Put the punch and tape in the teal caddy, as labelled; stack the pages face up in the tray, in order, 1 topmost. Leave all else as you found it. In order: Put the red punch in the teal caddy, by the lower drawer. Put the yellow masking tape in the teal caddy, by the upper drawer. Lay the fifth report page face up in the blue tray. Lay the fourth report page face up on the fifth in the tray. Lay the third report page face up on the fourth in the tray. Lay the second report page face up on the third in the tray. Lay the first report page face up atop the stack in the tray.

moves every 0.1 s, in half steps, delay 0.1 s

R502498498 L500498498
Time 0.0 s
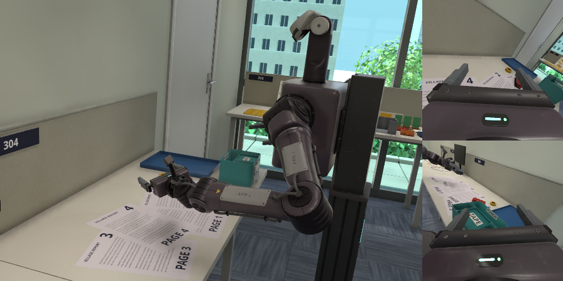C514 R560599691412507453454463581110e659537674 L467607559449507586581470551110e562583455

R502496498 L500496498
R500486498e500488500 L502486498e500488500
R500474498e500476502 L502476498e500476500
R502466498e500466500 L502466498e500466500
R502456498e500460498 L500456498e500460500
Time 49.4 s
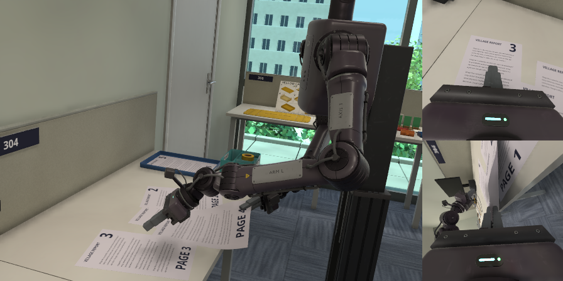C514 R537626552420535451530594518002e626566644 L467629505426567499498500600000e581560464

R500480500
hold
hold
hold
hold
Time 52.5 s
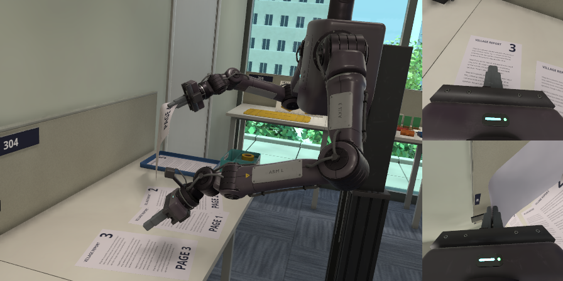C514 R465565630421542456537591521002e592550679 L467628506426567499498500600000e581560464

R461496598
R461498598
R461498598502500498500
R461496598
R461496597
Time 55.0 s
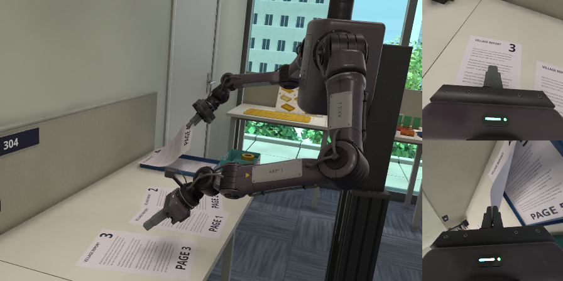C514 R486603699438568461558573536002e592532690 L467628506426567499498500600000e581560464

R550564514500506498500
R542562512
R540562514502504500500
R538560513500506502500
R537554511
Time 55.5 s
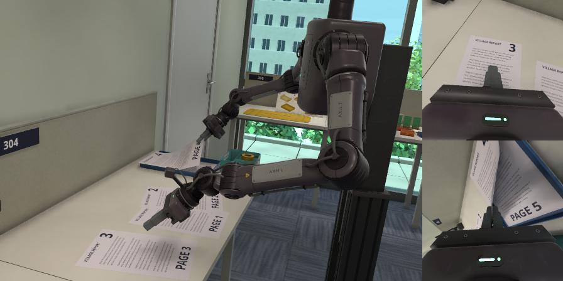C514 R498621704436568464559573533002e596537688 L467628506426567499498500600000e581560464

R535550511500504500500
R531544510500504500500
R531542508500504502500
R529538508502504502500
R525532507502504500500
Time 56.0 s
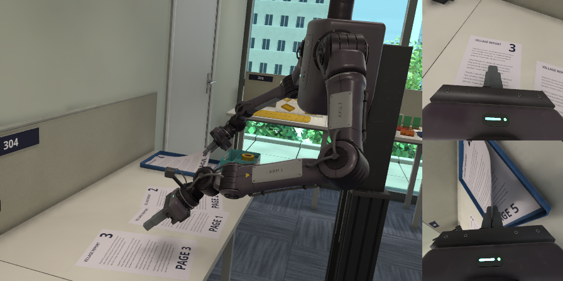C514 R506634707434567466559574531002e595542685 L467628506426567499498500600000e581560464

R517518505
R508506500
hold
hold
hold
hold
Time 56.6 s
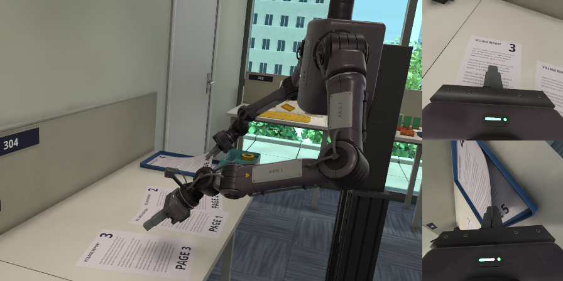C514 R508637708434567467560574530002e595543684 L467628506426567498498500600000e581560464

hold
R501496496
R501494494
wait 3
R502498498500500500520
hold
hold
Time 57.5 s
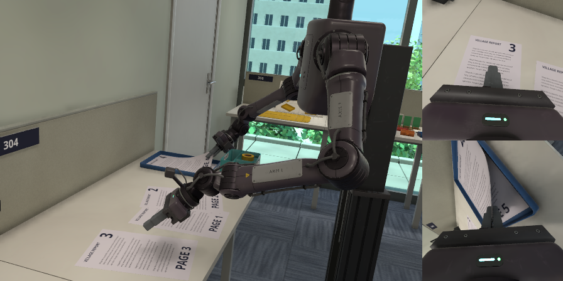C514 R508637707434567467560574530002e596542684 L467628506426567498498500600000e581560464

hold
hold
hold
R508490501 L498506498
R525474509 L490522498
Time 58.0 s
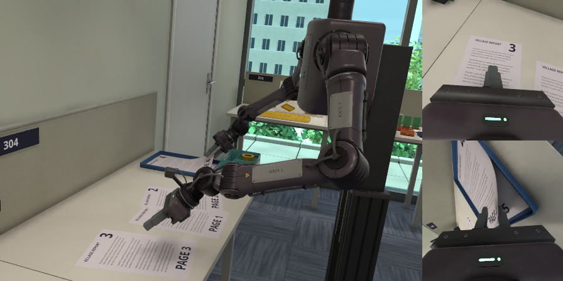C514 R509636708434567467560574530022e596542685 L467629506426567498498500600000e581560464

R543458518e547480511 L484538499
R555444523e559470513 L480548498
R548450517e548462515 L484542497
R523472506e522464514 L493520497
Re501470514
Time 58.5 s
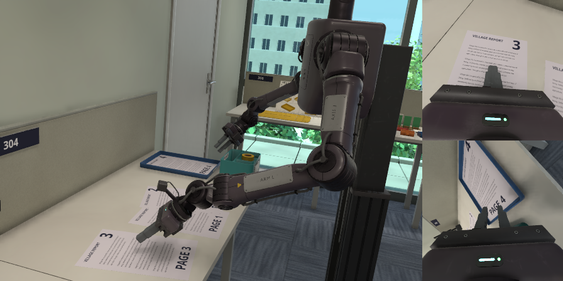C514 R519625713434567467560574530022e609534688 L463639506426567498498500600000e577563470

Re495472513
Re493474513
Re492474511
Re490476510
Re488478510
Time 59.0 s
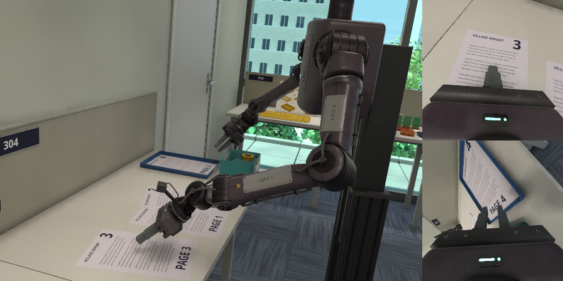C514 R519626712434567467560574530022e607526692 L463639505426567498498500600000e577563470

Re488480508
Re486482508
R506486489500500500538e492468511 L500504498
R514456468500500502500e492426519 L496518499
R519434443499498504500 L494528499
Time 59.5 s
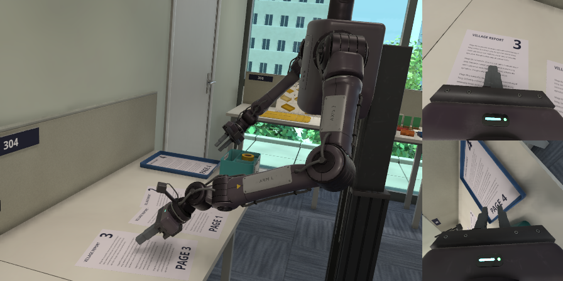C514 R520622710434567467560574530025e604515695 L462641506426567498498500600000e576564471

R515426419497498504500 L498530498
R510430406495498505500e449402503 L511524498
R510438402495496505500 L531510496500498500500
R512448403497496507500 L556504496
R519462398497496507500 L570504497
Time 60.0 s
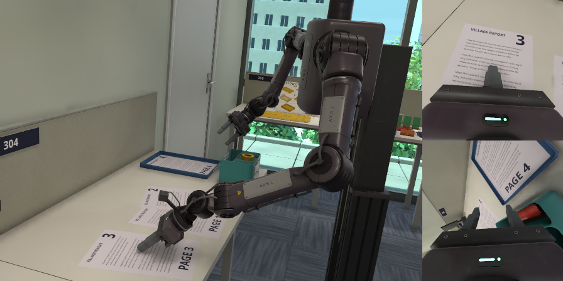C514 R524605686432563463556577529060e593489696 L467645505426567498497500600000e579564471

R522474394497496507500 L572504495500498498500
R522486392497494506500 L570504495
R522494392495494505500 L568504496498498500500
R523498390495496507500 L568504496498498500500e541490487
R525498391495496507500 L570504497500498498500
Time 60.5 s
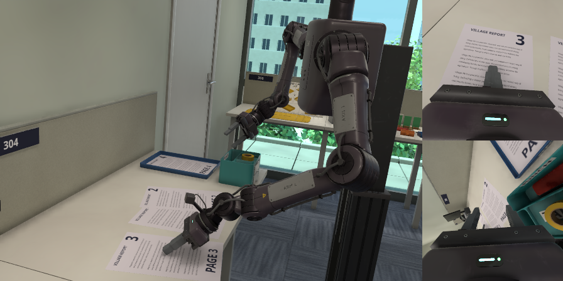C514 R530601656430558458550582528060e593488696 L485645505426567496495500600000e590561465

R526496393497494506500 L568504495500498498500
R524496393497494506500 L556496494
R525498391495496507500 L531478498
R526502393495496507500 L504456491500498500500
R526506393497494506500 L489442471500494500500
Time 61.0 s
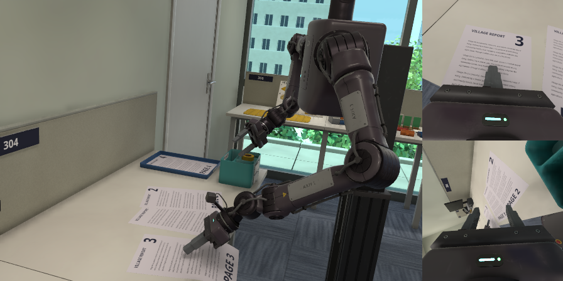C514 R537601627428552453544586527060e601502697 L496640503426567496494500600000e596556460

R526510393497494506500 L481442448500490500500
R528516395495496505500e572596473 L471452427500486500500
R529520398495496507500 L467462414500484498500
R531526400497496507500 L466464410500482498500e497470475
R529530400497494507500 L466464412500482500500e498474479
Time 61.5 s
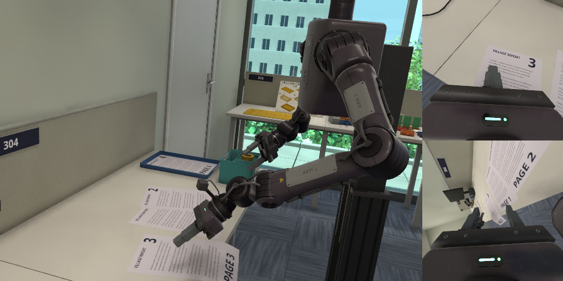C514 R544607598427545448537589526060e619529688 L488628484428568486481500598000e594547451

R529536402495494505500 L465464414500484500500e494476480
R528538404495496505500 L468466421500484498500
R530538404497496506500 L474470432500486498500
R530540406497496507500 L481478448500490500500
R528544408495496507500 L493490474
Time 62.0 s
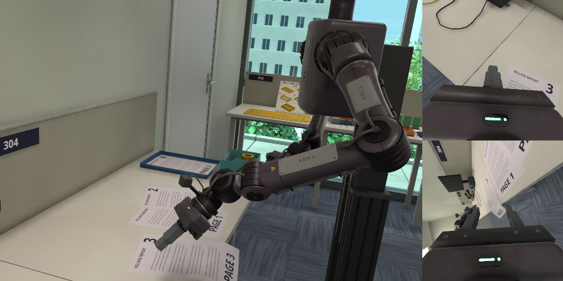C514 R551617571427539444531592524060e629551668 L480620464431569477468500595000e593541447

R522548406495496505500
R511552410497496504500 L502496502
R502560415
R492566421500498502500
R483568426
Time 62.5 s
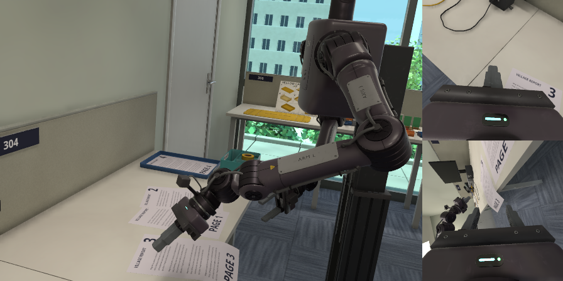C514 R553633546427534441526594522060e628566644 L479619463431569477468500595000e592541447

R478570433
R477568441
R479556451
R486540467
R496520487
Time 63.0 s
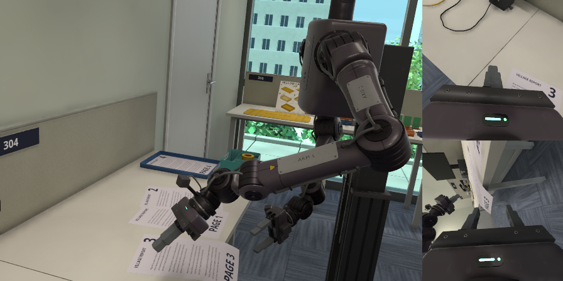C514 R547649530427534441526594522060e618573623 L479620463431569477468500595000e592541447

R502504498
hold
hold
hold
hold
R501500504
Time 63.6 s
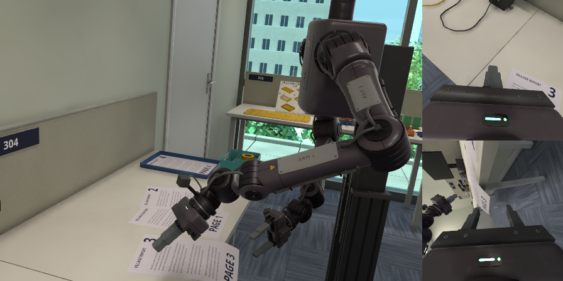C514 R547650530427535441526594522060e618573623 L479620463431569477468500595000e593541447

R501502506
hold
hold
R483498491
R467496482
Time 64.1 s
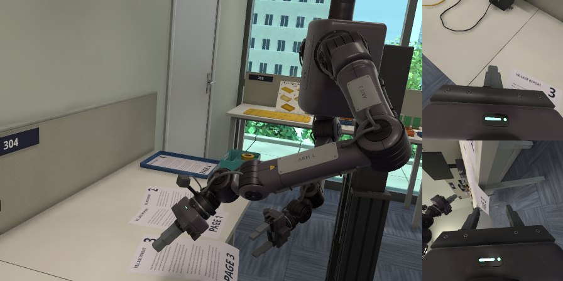C514 R545651529427535441526594522060e617573622 L479619463431569477468500595000e593541447

R457496471
R455500469
R454496465
R458496466500500500460
R461494468498500500460
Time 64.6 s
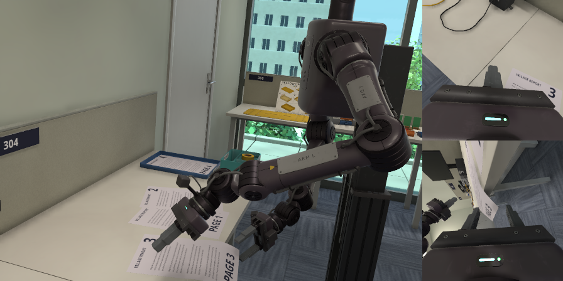C514 R533650520427534441526594522060e608575613 L479620463431569477468500595000e593541447

R466488473500500500460
R483478485
R496472497500500500460
R504480503498500500473
R502490502
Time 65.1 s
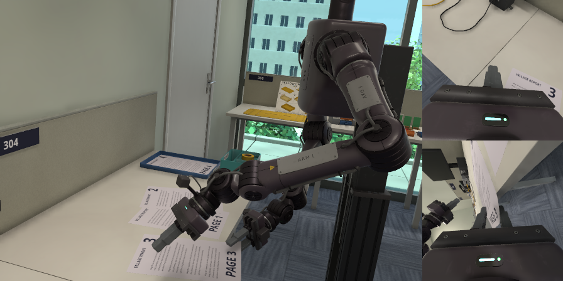C514 R528645516427534440527594522020e606575612 L479619463431569477468500595000e593541447

hold
R500498500500500500480
hold
R502498502
hold
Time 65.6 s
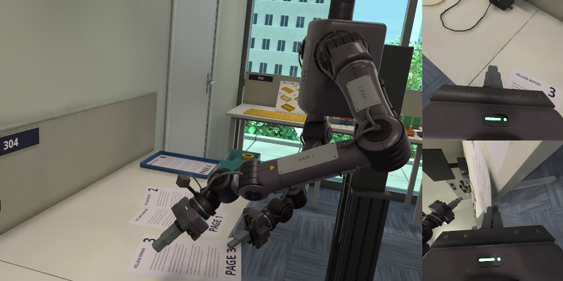C514 R528645516427534440527594522002e606575612 L479620463431569477468500595000e593541447

R502494502
R498472500
R496448497
R495430495
R495420495
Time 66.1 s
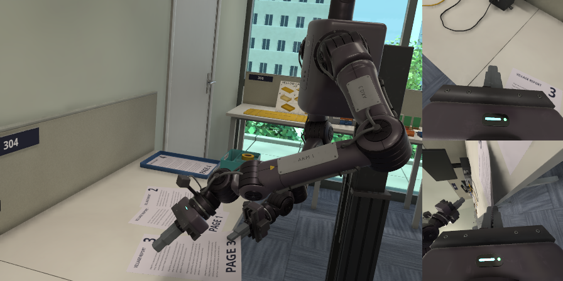C514 R527635515427535441527594522002e609575616 L479620463431569477468500595000e593541447

R495424495
R495436495
R498464498
hold
R502498502
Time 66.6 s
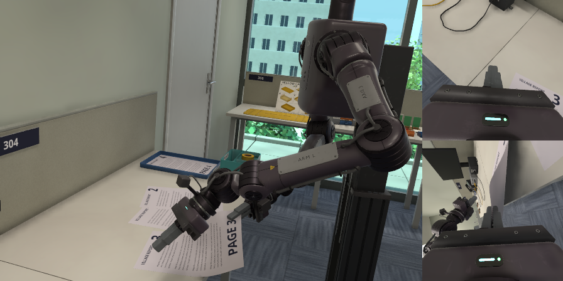C514 R526622514427534440527594522002e611575619 L479620463431569477468500595000e593541447

hold
hold
R490478510
R476454518
R463434526
R453420532e492500519
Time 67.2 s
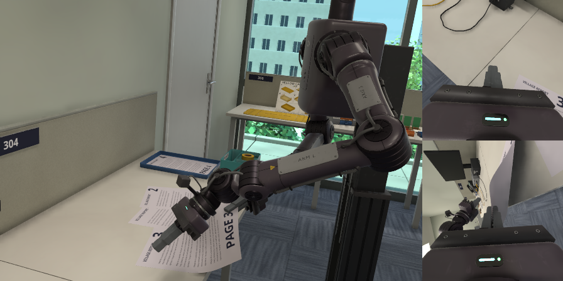C514 R521613518427534441527594522002e610575623 L479620463431569477468500595000e593541447

R449412533500502500500
R449408533
R447408531502504500500
R445408530502506498500 L502498509
R443408530500508498500 L504500545500508500500
